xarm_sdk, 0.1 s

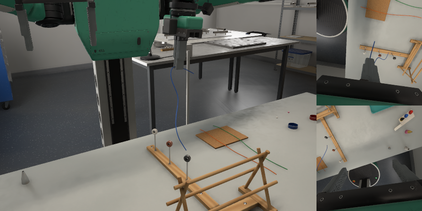R 634 -212 339, 0 0 -100, 0 -100 0, 110. L 568 65 252, 2 -10 -100, 98 19 0, 0. Camera 1224 -208 414, -89 29 -36, 32 95 -3
right.set_servo_cartesian([634.1, -212.3, 339.1, 180.0, 0.2, -0.1])
right.set_gripper_position(850)
left.set_servo_cartesian([568.1, 65.2, 251.8, -180.0, 5.7, 100.7])
left.set_gripper_position(0)

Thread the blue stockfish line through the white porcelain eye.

right.set_servo_cartesian([634.1, -212.3, 339.2, 180.0, 0.1, -0.1])
left.set_servo_cartesian([553.3, 57.0, 278.9, -179.9, 5.7, 95.7])
